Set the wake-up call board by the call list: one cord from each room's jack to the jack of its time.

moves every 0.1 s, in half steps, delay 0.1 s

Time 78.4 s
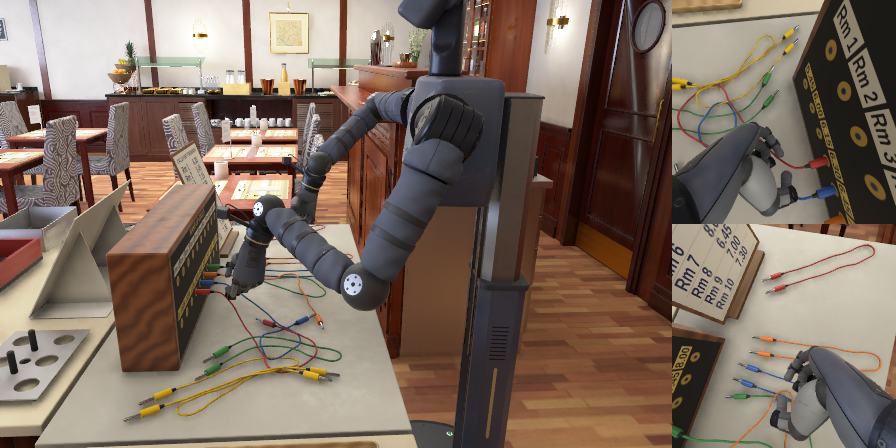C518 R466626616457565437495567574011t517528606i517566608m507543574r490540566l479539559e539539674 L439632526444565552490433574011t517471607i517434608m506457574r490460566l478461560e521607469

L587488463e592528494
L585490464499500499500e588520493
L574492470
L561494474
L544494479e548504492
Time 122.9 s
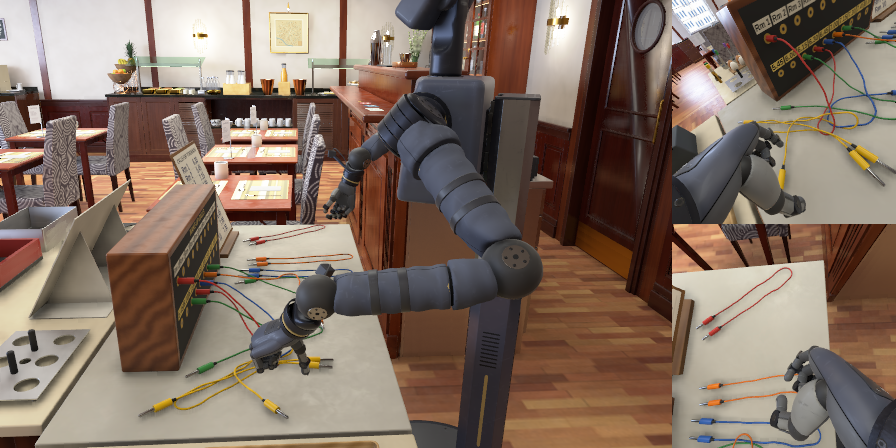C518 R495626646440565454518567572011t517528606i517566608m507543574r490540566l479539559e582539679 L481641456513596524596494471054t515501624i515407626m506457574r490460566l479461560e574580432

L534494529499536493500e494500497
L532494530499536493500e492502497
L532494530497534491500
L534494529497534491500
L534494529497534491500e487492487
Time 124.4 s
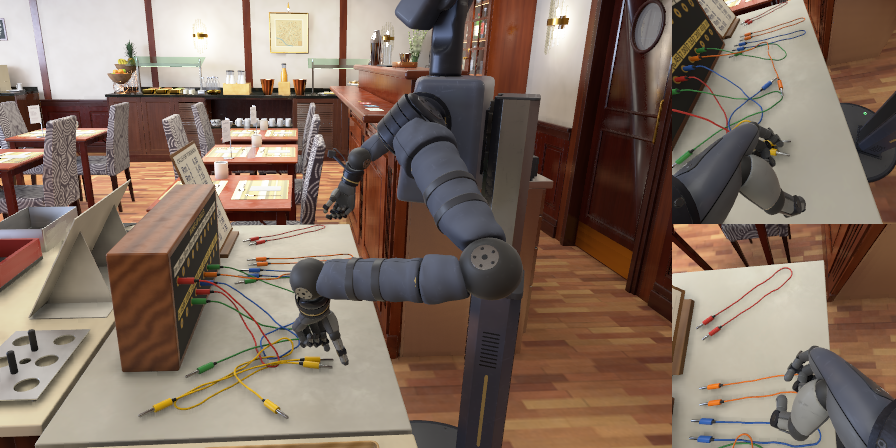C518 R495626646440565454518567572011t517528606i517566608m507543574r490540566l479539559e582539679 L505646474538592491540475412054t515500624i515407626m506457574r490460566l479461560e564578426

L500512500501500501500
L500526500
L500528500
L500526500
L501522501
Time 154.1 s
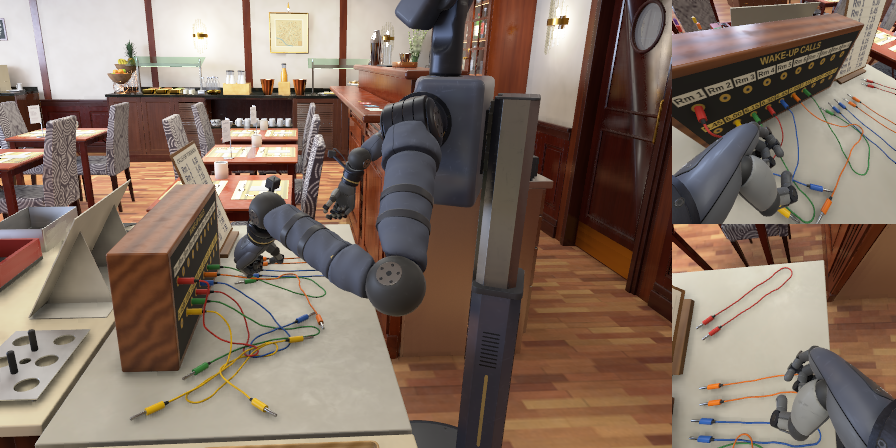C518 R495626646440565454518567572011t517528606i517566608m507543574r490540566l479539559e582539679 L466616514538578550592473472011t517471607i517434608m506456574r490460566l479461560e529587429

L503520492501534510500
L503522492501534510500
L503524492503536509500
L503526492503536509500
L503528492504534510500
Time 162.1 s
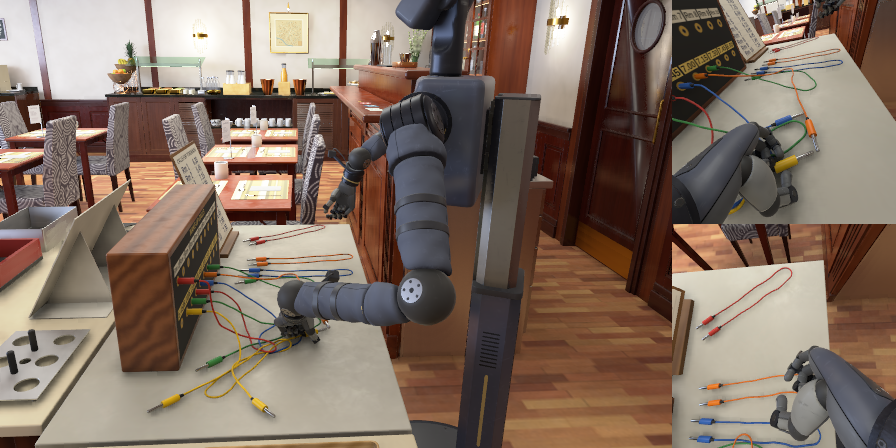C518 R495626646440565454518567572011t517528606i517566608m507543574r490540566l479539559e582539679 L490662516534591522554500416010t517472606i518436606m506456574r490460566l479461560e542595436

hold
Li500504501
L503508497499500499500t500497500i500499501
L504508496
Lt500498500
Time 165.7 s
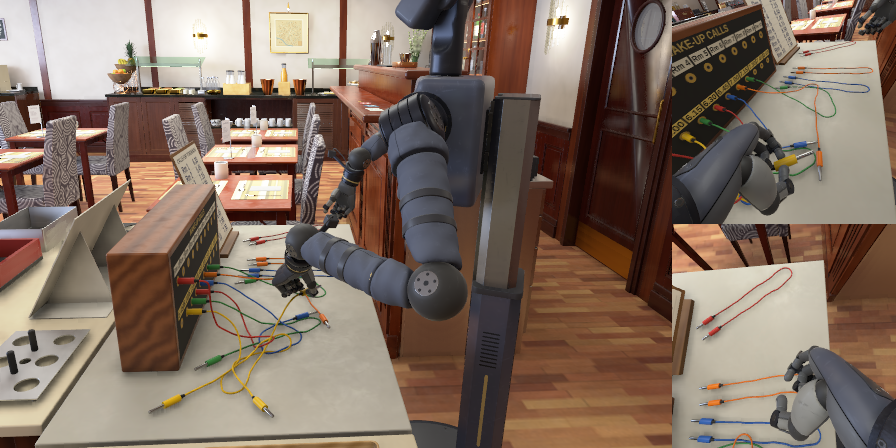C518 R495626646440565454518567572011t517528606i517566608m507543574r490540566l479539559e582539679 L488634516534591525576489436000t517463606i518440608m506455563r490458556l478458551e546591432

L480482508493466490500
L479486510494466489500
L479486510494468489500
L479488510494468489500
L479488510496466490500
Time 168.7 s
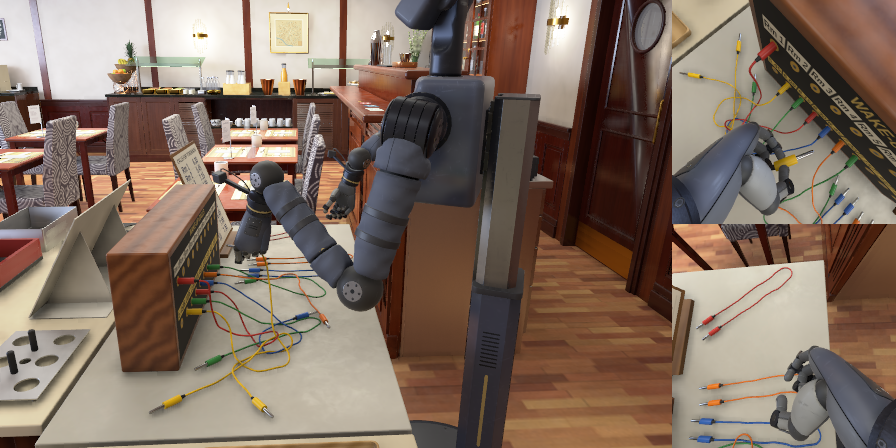C518 R495626646440565454518567572011t517528606i517566608m507543574r490540566l479539559e582539679 L449612534482563575519427566000t517463606i518441608m506455563r490458556l478458551e517612480

L470510504511468497500e496500501
L469512502510472499500e500502506
L472514502508476500500e504504513
L479516501507480502500e506502506
L483514500504484501500e503500497
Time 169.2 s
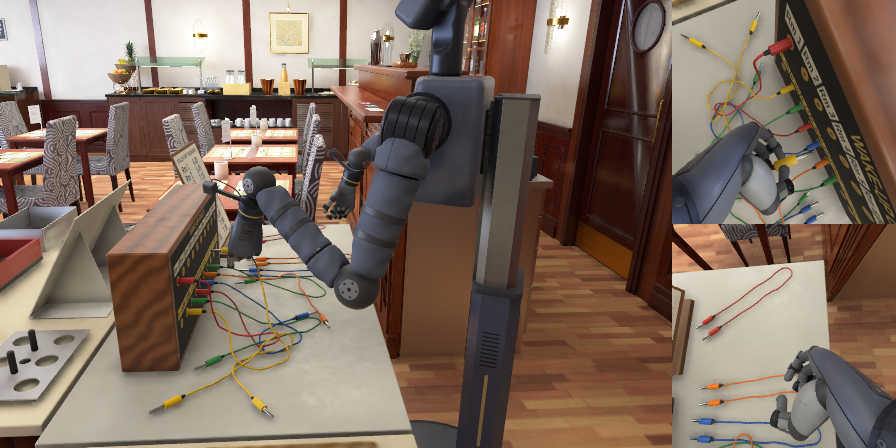C518 R495626646440565454518567572011t517528606i517566608m507543574r490540566l479539559e582539679 L440615535461556573500421561000t517463606i518441608m506455563r490458556l478458551e516612482

L490508498503492500500
hold
hold
hold
hold
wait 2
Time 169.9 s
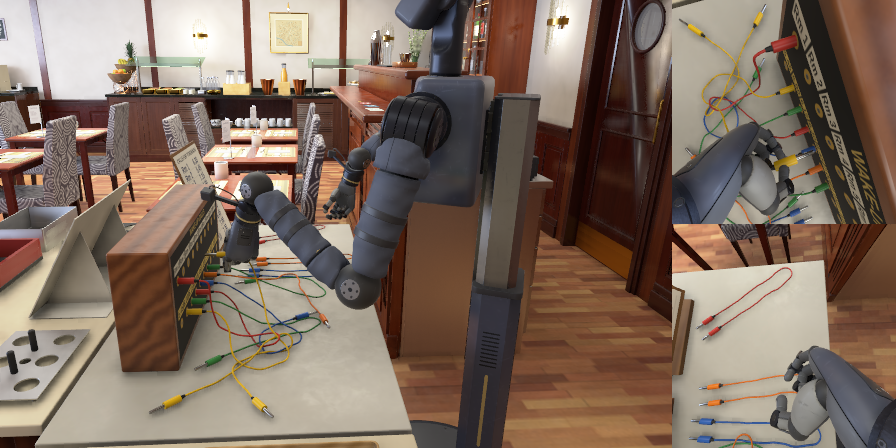C518 R495626646440565454518567572011t517528606i517566608m507543574r490540566l479539559e582539679 L437617535456554571496419559000t517463606i518441608m506455563r490458556l478458551e517612482

L486496494
L475496488
L475496491
L479500495
L484500498
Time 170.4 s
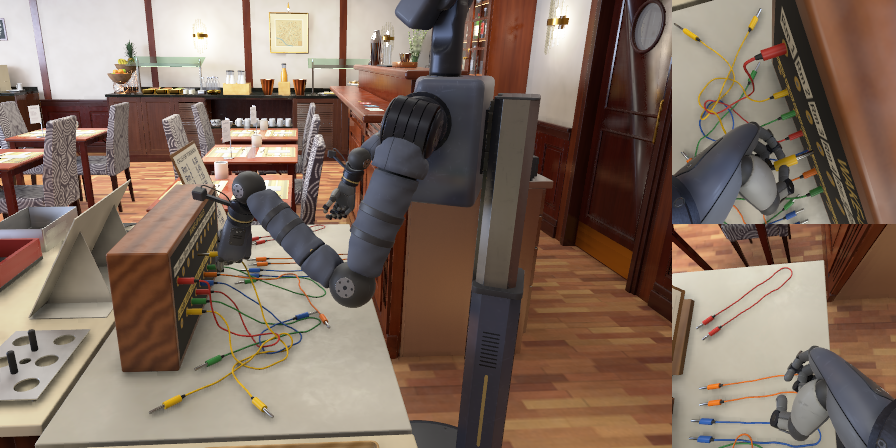C518 R495626646440565454518567572011t517528606i517566608m507543574r490540566l479539559e582539679 L433616533456554572496419559000t517463606i518441608m506455563r490458556l478458551e514611482

L487500498
L489498500
L489498500
L489500500
L492498500
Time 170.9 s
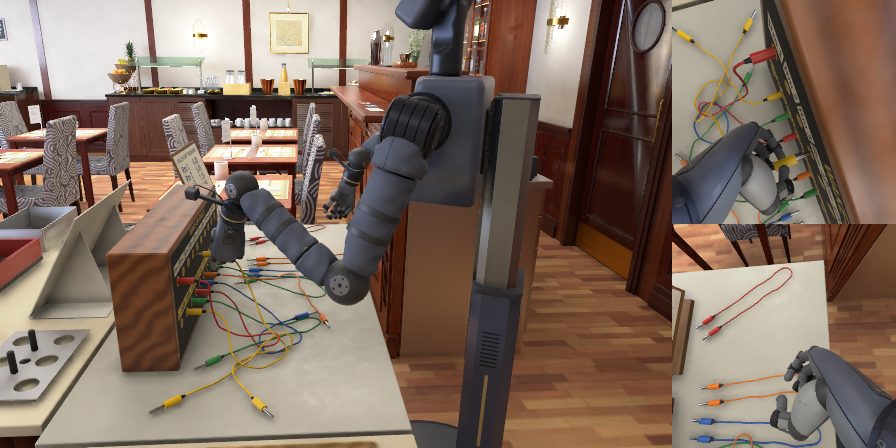C518 R495626646440565454518567572011t517528606i517566608m507543574r490540566l479539559e582539679 L429616533456554571496419559000t517463606i518441608m506455563r490458556l478458551e511610482

hold
hold
L499500501
hold
L497500500
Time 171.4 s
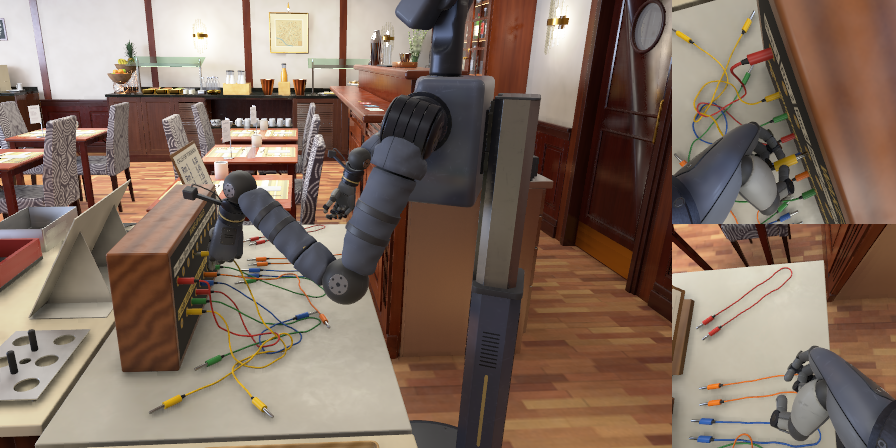C518 R495626646440565454518567572011t517528606i517566608m507543574r490540566l479539559e582539679 L428616533456554571496419559000t517463606i518441608m506455563r490458556l478458551e510610483

L490500498
L483500500
L479494498
L482492498
L483494494
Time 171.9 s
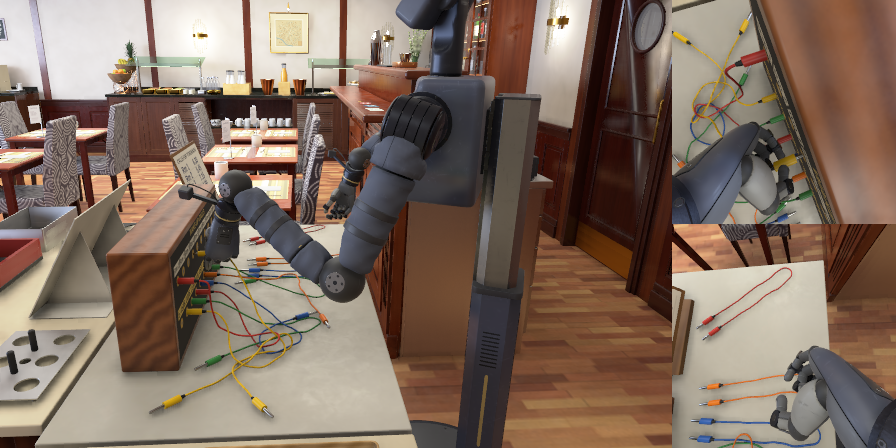C518 R495626646440565454518567572011t517528606i517566608m507543574r490540566l479539559e582539679 L426616533456555571495419559000t516463605i518440608m506455563r490458556l478458551e508609483

L480498491
L479502493
L477506494
L477508497
L476508501
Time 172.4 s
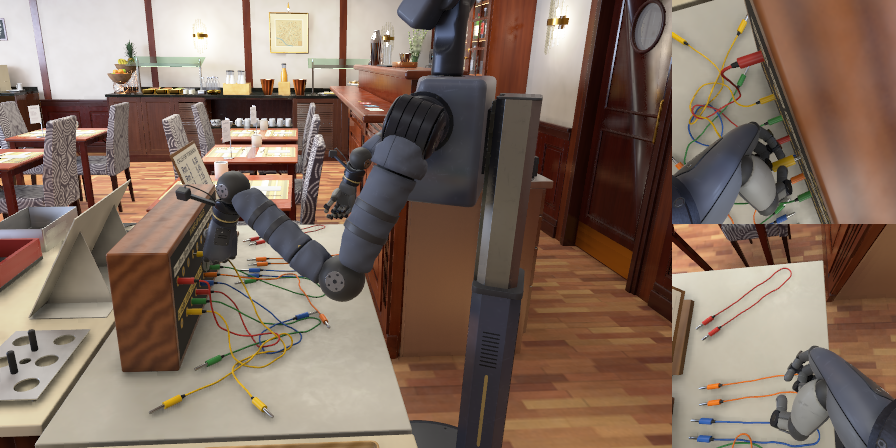C518 R496626646440565454517567572011t517528606i517566608m507543574r490540566l479539559e582539679 L425616533456554572496419559000t515463605i518441607m506455563r490458556l478458551e508609483

L476504504
L477502505
L477496505
L482494504
L483496500
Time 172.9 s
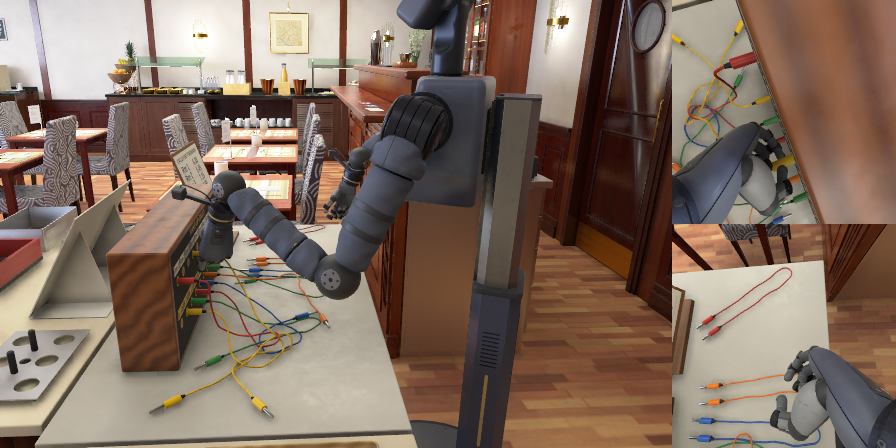C518 R496626646440565454517567572011t517528606i517566608m507543574r490540566l479539559e582539679 L423616533456555571495419559000t515463604i518440607m506455563r490458556l478458551e506608484

L485498496
L494498497e500500489
L504500499
L507500499
hold
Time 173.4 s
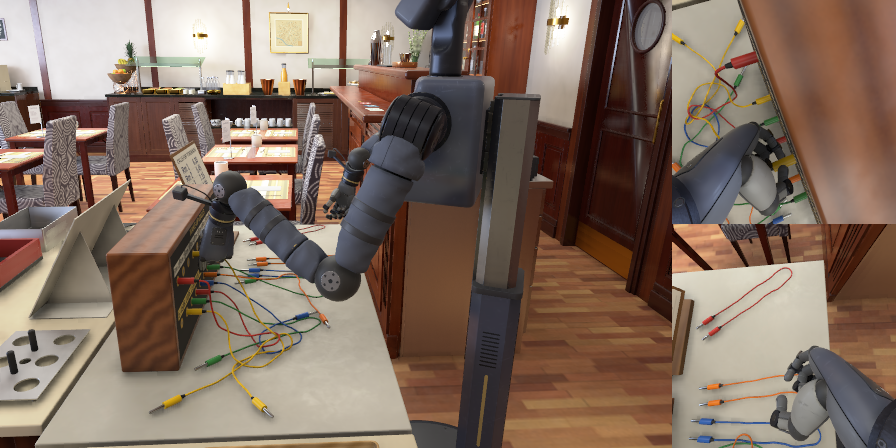C518 R495626646440565454518567572011t517528606i517566608m507543574r490540566l479539559e582539679 L423616533455554571496419559000t516463605i518441607m506455563r490458556l478458551e506608483

hold
R510498504501494499500 Lt502487493i503513493r500499500
R518494507504488499500 Lt501496498i501505498
R530492513506482500500 Lt499501500i499500500r500501500
R539490517507478499500 L501496499t499502501i496499499r500501500
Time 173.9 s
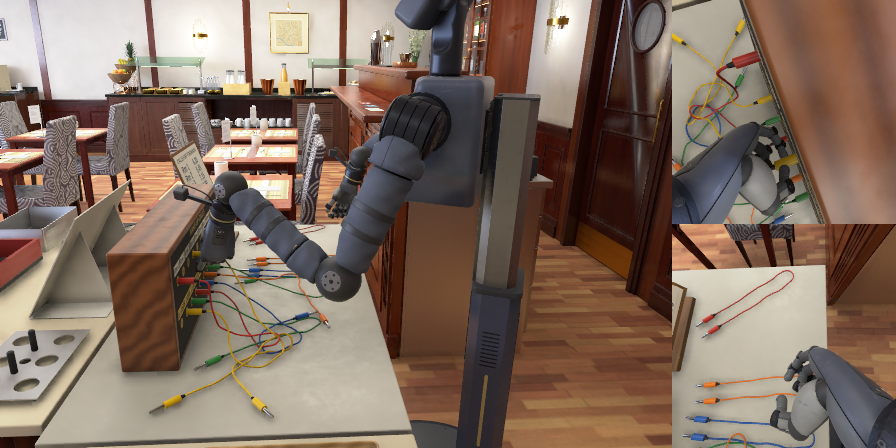C518 R498625647444567451513565574011t517528606i517566608m507543574r490540566l479539559e585539679 L424616533456554571496419559001t518463605i521440609m506455563r490457556l478458551e507608483

R553486523509474497500 L516490493t499504500i499497499
R562484529510470499500 L531482483499502501500t500504500i499496499
R567482529510468499500 L548472478497504500500t500505500i499496499m500501505r500500503l500501504
R566482528511468500500 L560468473497506500500i499497500m500502507r500501503l500501503
R565482529511468500500 L563470456492512500500t501503501m500501509r500501507l501502506
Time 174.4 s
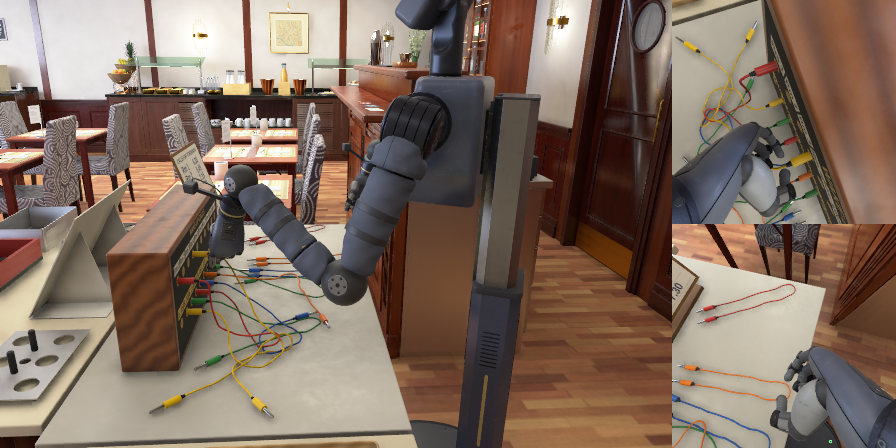C518 R515622655459572444493558581011t517528606i517566608m507543574r490540566l479539559e604536676 L432611529457555572497420560009t517469606i518435607m506456565r490458558l478459552e510609480

R565482529511468500500 L563476439487518501500m500500506r499500504l500500503e525494431
R565482529511468500500 L555490422484522501500m500499504r500501503l500500503e526476389
R566482528511466500500e567494460 L545502409482526501500m500500502r500500502l500500502e526452355
R563484528511468503500e563494458 L538508404483528503500m500500502r500500502e536434348
R559484526511470503500e554492461 L535508404483528503500r500500502e551436375
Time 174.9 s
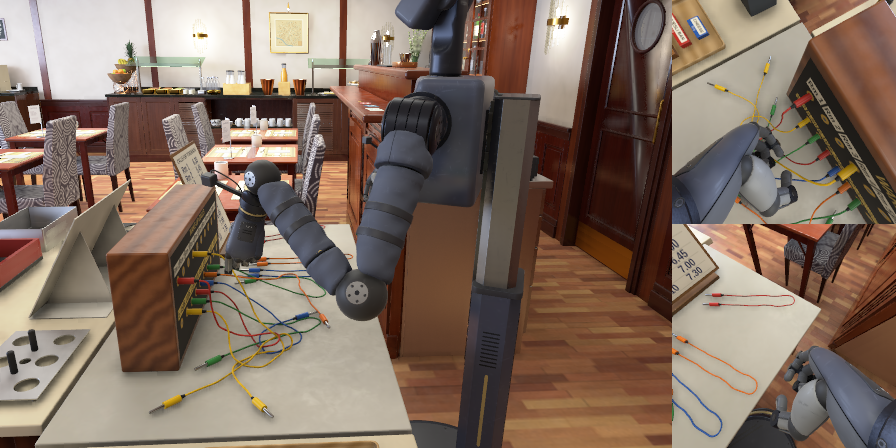C518 R533617663476578442468550581011t517528606i517566608m507543574r490540566l479539559e625534666 L447608509470564570511429570011t517471606i518434607m506457573r490460563l478460558e517604456

R551486523510472502500 L537508406482528504500r500500502l501500501
R538492519507476502500 L535510407483528505500
R525496514506482503500 L535510407484528507500
R517496509504488501500 L535510407483528508500l500501501
L535510407483526508500
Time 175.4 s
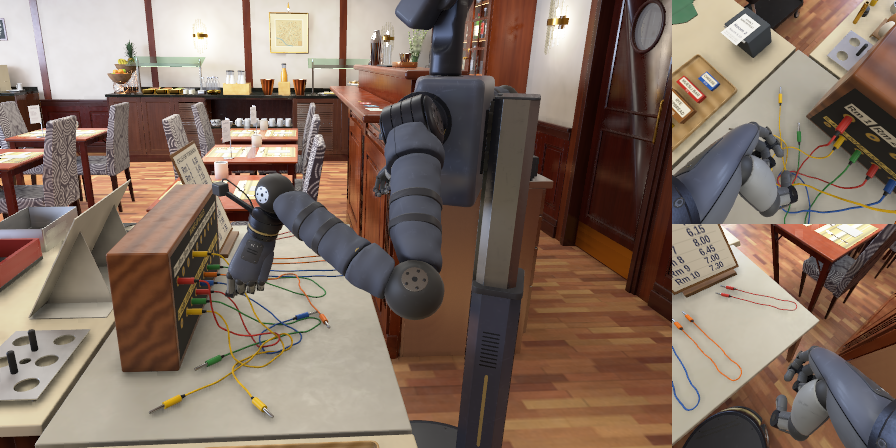C518 R545614668486582444450542575011t517528606i517566608m507543574r490540566l479539559e635532658 L458611482485574565534442574011t517471607i518434607m506457574r490459566l479460559e537590431

R503498500500498500500 L534510411484526510500e591482493
R500500500 L529508424487524510500e576490504
L525506442489520508500
L516504462490516507500
L509502477491512506500
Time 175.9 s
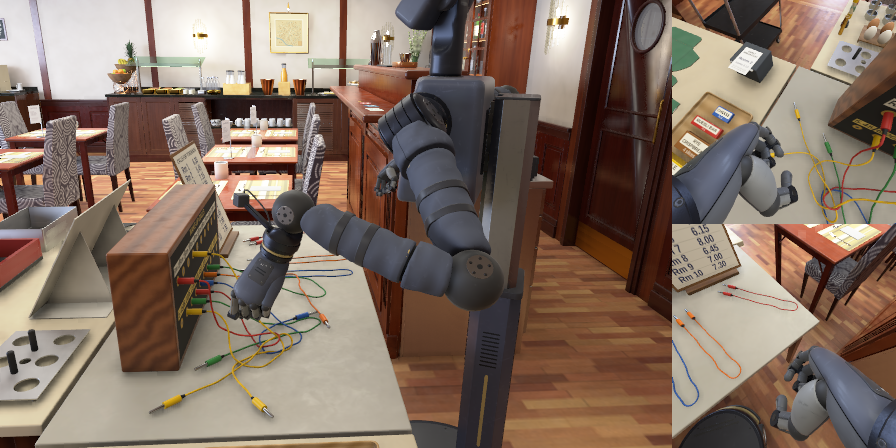C518 R545614668487582444448542574011t517528606i517566608m507543574r490540566l479539559e636532657 L466614463492580559554454571011t518471607i518434607m506457574r490459566l479461560e559584428

L504502490
hold
L500500500
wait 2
B500500505
B500500513
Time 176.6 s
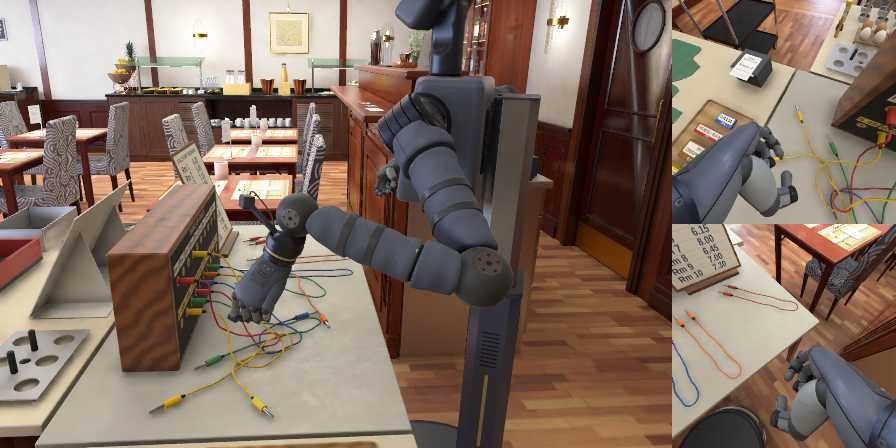C518 R545614668487582444448542574011t517528606i517566608m507543574r490540566l479539559e636532657 L467614460493582556559458569011t518471607i518434607m506457574r490459566l479461560e562583428

B500500523
R497500500 B500500531
L500500497 B500500539
B500500547
L501500499 B500500555
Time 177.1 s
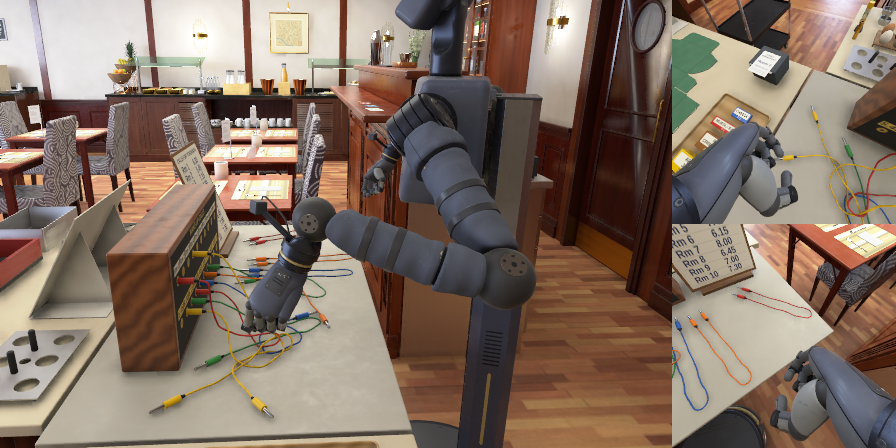C518 R535614665491582443443542570011t517528606i517566608m507543574r490540566l479539559e624532662 L474614451488582555553458574011t518471607i518434607m506457574r490459566l479461560e572583427

B500500561
R499500499 B500500566
B500500571
L501500499 B500500575
B500500577
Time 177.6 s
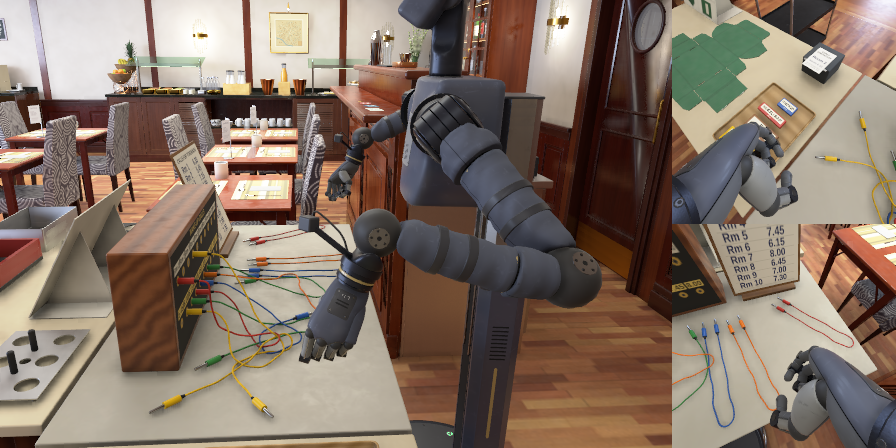C518 R503614650506582443426542553011t517528606i517566608m507543574r490540566l479539559e593532670 L500614428474582551532458585011t518471607i518434607m506457574r490459566l479461560e599583430

B500500579
B500500580
B500500579
B500500578
B500500576
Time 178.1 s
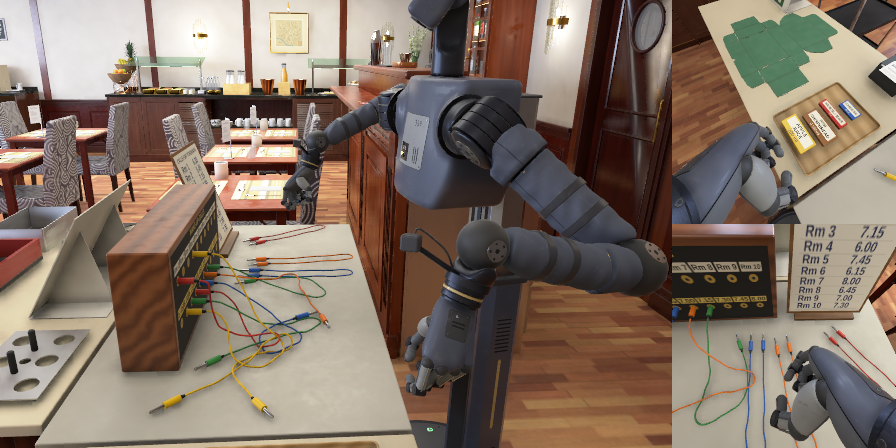C518 R473614623523582448414542528011t517528606i517566608m507543574r490540566l479539559e552532669 L537614409460582541505458591011t518471607i518434607m506457574r490459566l479461560e631583442

B500500572
B500500567
B500500562
L499500501 B500500556
B500500548
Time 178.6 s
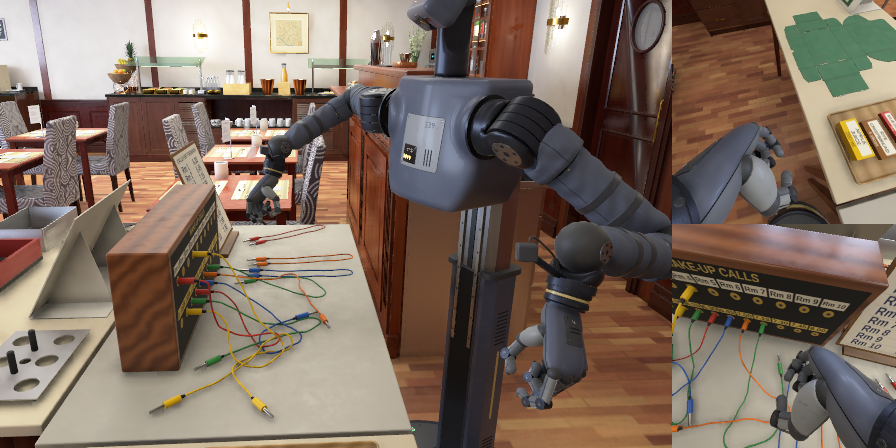C518 R454614592536582456409542504011t517528606i517566608m507543574r490540566l479539559e517532658 L573614403451582528481458589011t518471607i518434607m506457574r490459566l479461560e655583460

B500500541
R501498501 B500500533
L499500499 B500500524
B500500515
R500500503 L497500500
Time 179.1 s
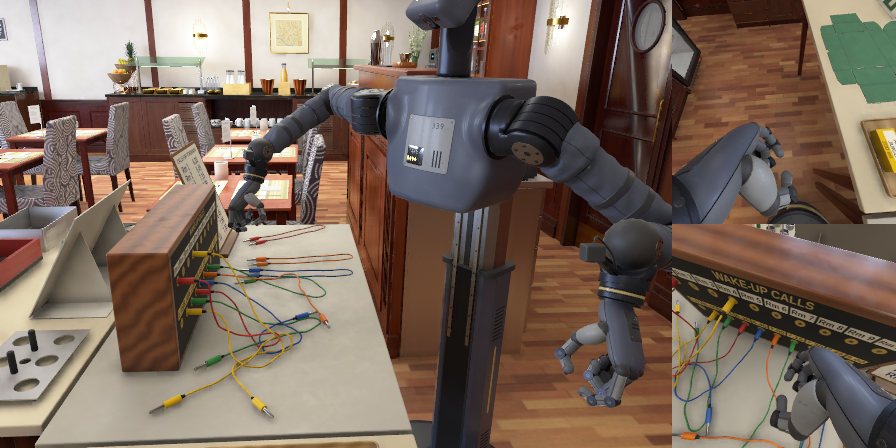C518 R447614574542582461410542491011t517528606i517566608m507543574r490540566l479539559e501532648 L591614404447582521468458585011t518471607i518434607m506457574r490459566l479461560e665583472

hold
hold
hold
hold
hold
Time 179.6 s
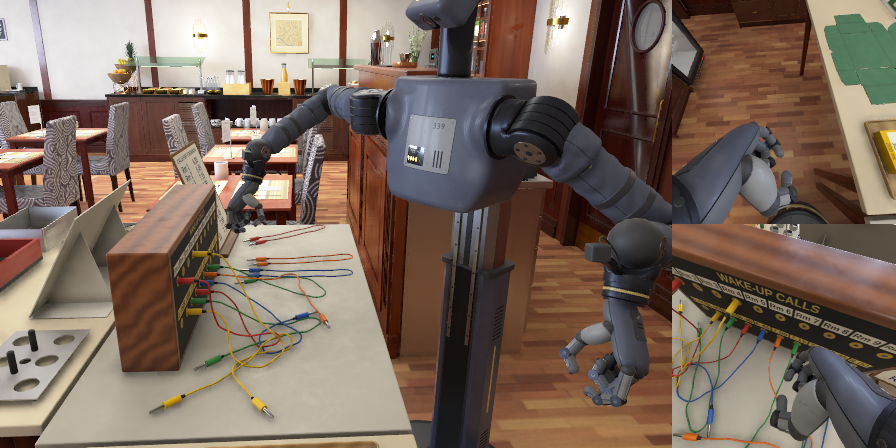C518 R447614572543582462410542490011t517528606i517566608m507543574r490540566l479539559e500532647 L593614405447582520467458585011t518471607i518434607m506457574r490459566l479461560e666583473

R500504492500506503500
R500508480500512506500
R502508459497518508500
R504510438496522510500
R505512417497524511500
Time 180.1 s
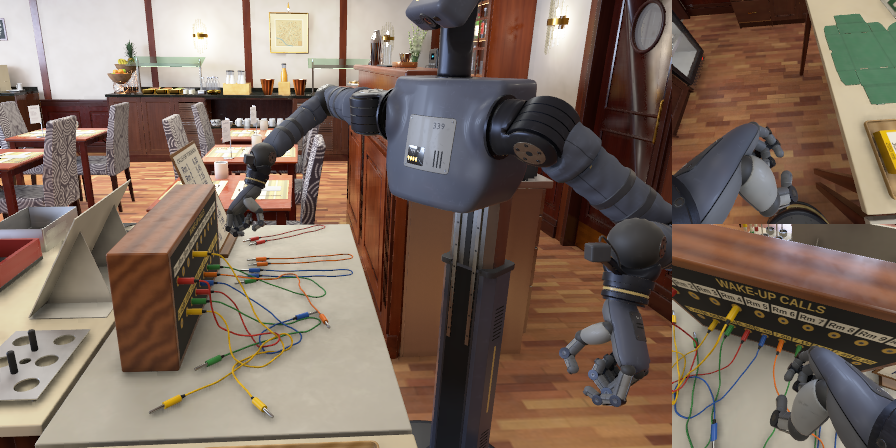C518 R447615568536583458408539497011t517528606i517566608m507543574r490540566l479539559e498532646 L593614405447582520467458585011t518471607i518434607m506457574r490459566l479461560e666583473

R504510404498528513500
R501506401500530514500
R500500400500532517500
R501496398500532517500
R501494395498530516500e376506367 Le499500499
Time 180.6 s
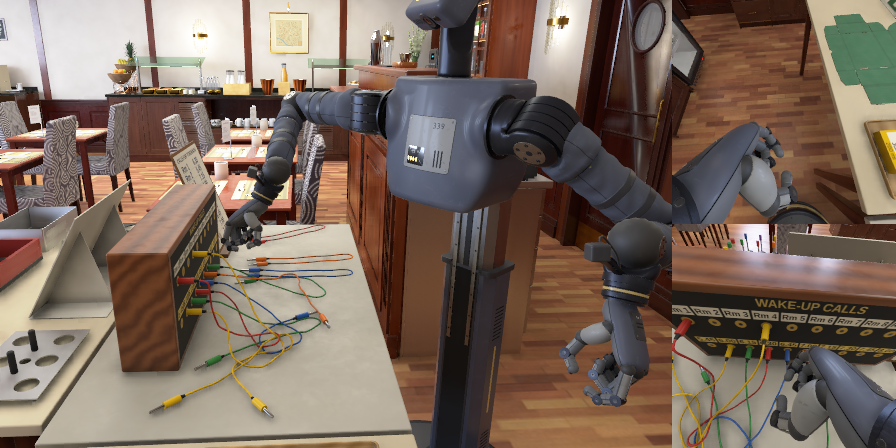C518 R447617539510586450406525524011t517528606i517566608m507543574r490540566l479539559e474537633 L593614405447582520467458585011t518471607i518434607m506457574r490459566l479461560e666583473

R503498394501530516500
R506506397503530514500
R504514398503530514500
R504528401504530513500e457532324
R504548410504526513500e481540340
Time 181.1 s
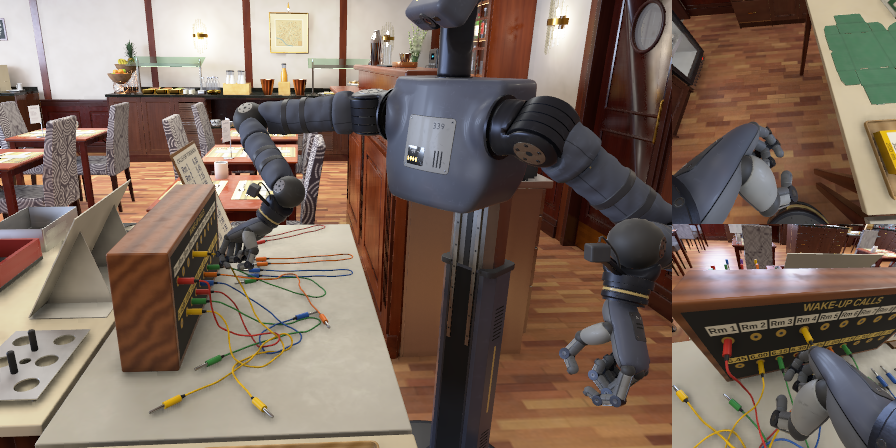C518 R447620511484587453414512550011t517528606i517566608m507543574r490540566l479539559e447542590 L593614404447582520467458585011t518471607i518434607m506457574r490459566l479461560e666583473

R501564424504522513500e503554366
R501580443504520510500
R499586462503516506500
R497582477501510504500
R496572487501506504500
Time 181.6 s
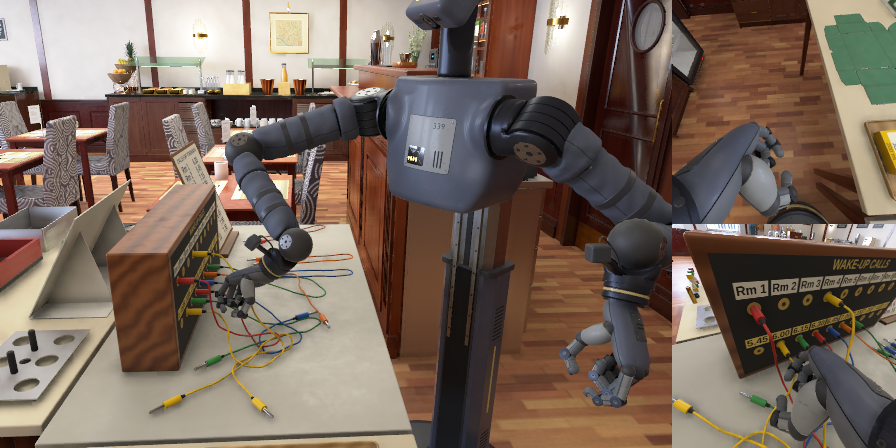C518 R446640494468586460425502566011t517528606i517566608m507543574r490540566l479539559e448557556 L593614404447582520467458585011t518471607i518434607m506457574r490459566l479461560e666583473

R497558494503504503500
R499542496501504501500
R500522497
R500508500i500499499
hold
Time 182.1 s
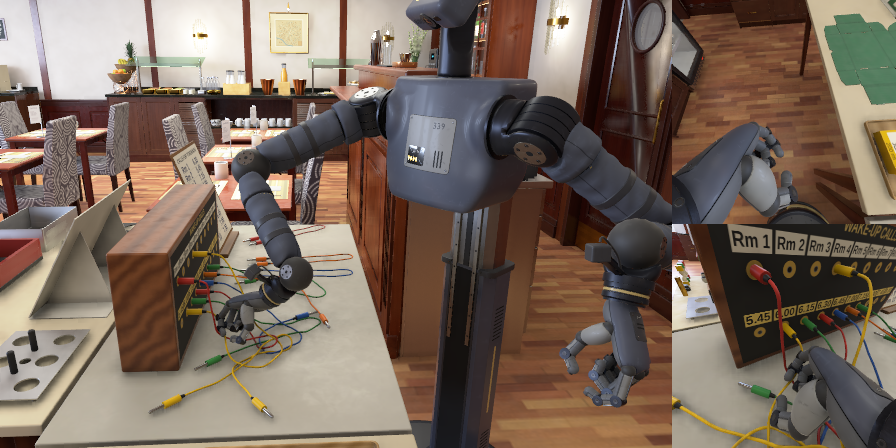C518 R445651492464586463427500569012t517528606i517566608m507543574r490540566l479539559e453566550 L593614404447582520467458585011t518471607i518434607m506457574r490459566l479461560e666583473

hold
R497502486
R496502470
R496504462
R495506458i500499501
R495512455
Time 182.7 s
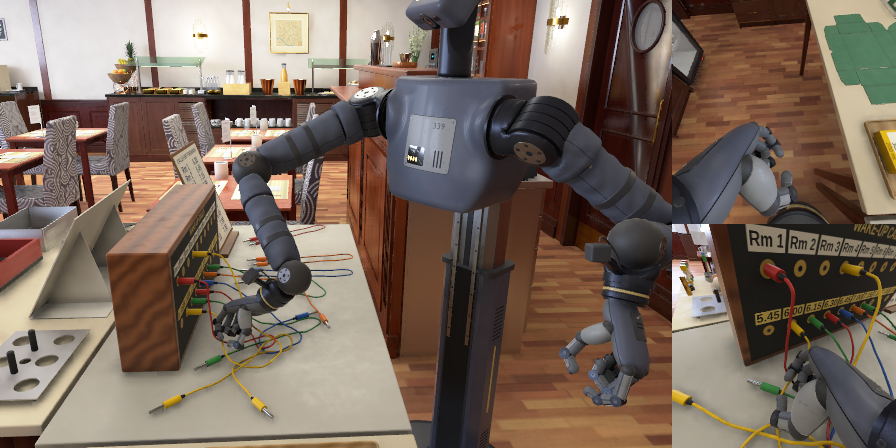C518 R445652487464586463427500569011t517528606i517566607m507544574r490540566l479539559e454567546 L593614404447582520467458585011t518471607i518434607m506457574r490459566l479461560e666583473

R495516458
R495526477
R492532500
R487524521
R484510529
